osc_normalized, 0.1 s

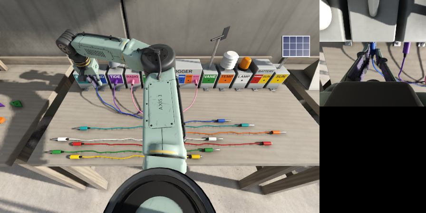R 799 324 74, 23 0 -97, 0 -100 0, 14. Base. Head 0 50. Camera 232 0 564, 64 0 -77, 0 -100 0

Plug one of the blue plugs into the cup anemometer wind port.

[0.005, 0.001, -0.006, 0.000, 0.000, 0.000, 1.00, 0.000, 0.000, 0.000, 0.000, 0.000]
